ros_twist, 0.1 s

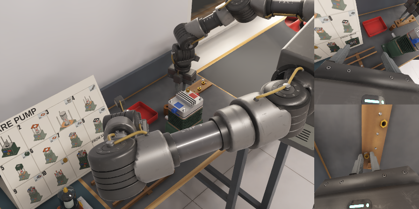R 604 -153 25, 0 0 -100, -99 -11 0, 20. L 519 280 196, 48 -46 -75, -69 -72 0, 94. Camera -101 934 1128, 45 -59 -67, -79 -61 0

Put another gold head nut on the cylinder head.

right_twist: {linear: {x: 0.000, y: 0.000, z: 0.000}, angular: {x: 0.00, y: 0.00, z: 0.00}}
right_gripper: {position: 0.009}
left_twist: {linear: {x: 0.000, y: 0.000, z: 0.000}, angular: {x: 0.00, y: 0.00, z: 0.00}}
left_gripper: {position: 0.094}
